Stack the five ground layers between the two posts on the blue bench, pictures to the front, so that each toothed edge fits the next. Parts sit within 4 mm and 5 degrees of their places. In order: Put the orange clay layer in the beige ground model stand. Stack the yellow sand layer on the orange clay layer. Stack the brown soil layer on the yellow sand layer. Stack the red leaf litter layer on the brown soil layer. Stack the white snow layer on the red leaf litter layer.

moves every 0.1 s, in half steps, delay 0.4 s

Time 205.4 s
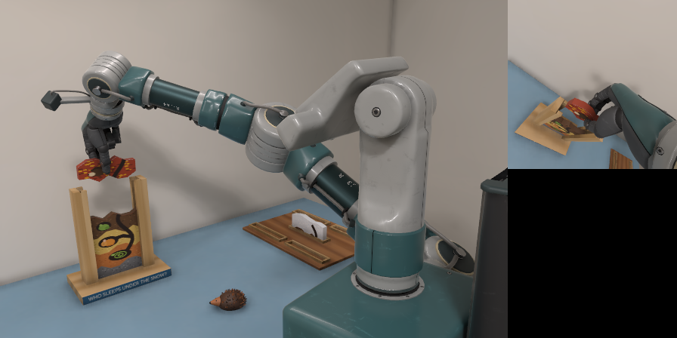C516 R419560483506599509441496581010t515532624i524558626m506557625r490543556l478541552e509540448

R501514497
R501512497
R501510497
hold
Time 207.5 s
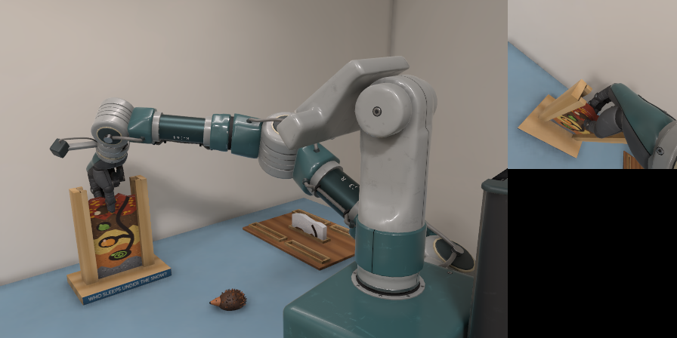C516 R419581483507599508440498580011t515532625i524558626m507557625r490543556l478541552e514545456

R504444498t500498500i500503500m500503500
R522416505500504500500t500495500i500507500m500507500r500499501l500499501
R548410518500510500500t500490500i500512500m500512500r500498504l501498503
R585444534500518500500i500511500m500512500l501498503
R613490548501522502500r500497504l501499505
R630518556500524500500r500499506
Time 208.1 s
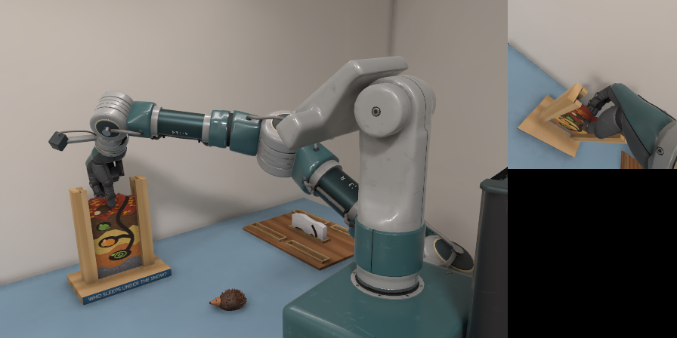C516 R419576483507599508440498580015t515530625i524560626m507560626r490543556l478541552e513544455

R630522556500526500500l500500503
R629526554500528500500l500500502
R627522553500528500500l500500502
R628524552500532500500
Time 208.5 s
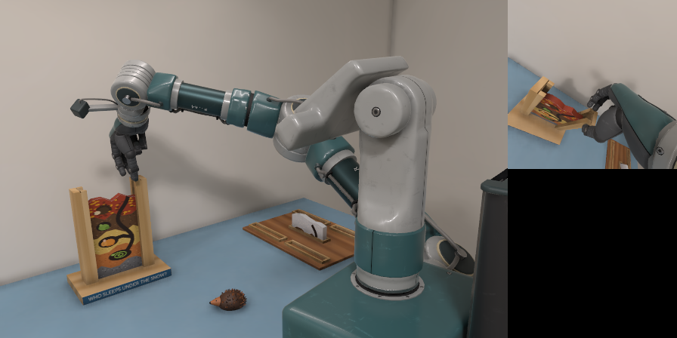C516 R434565490507599508449497586037t515521625i524572626m507573625r490540561l479539555e525538459

R627524553500536500500e591514518
R627530553500542500500
R627532553500548500500
R625538554500554500500
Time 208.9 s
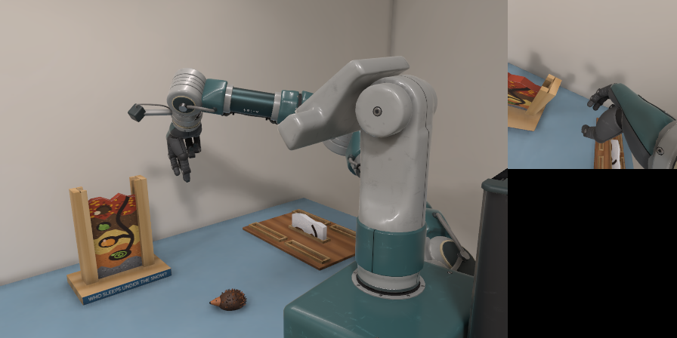C516 R461570503508600506466497594039t514520625i524573626m507574626r490540565l479539559e548539469

R622540553502560499500
R616542549502566499500
R613544546503570501500
R608544546503572501500e525522506
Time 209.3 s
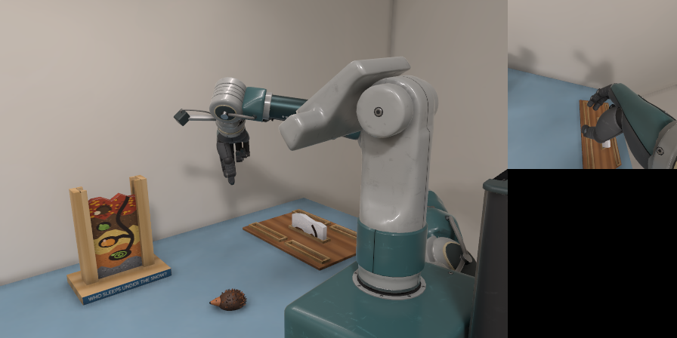C516 R487576514508600504494497600039t514520625i524573626m507574626r490540566l479539560e566543473

R603546544503570501500e518520505
R591550538502564499500
R577556531502554499500
R550556519502536499500
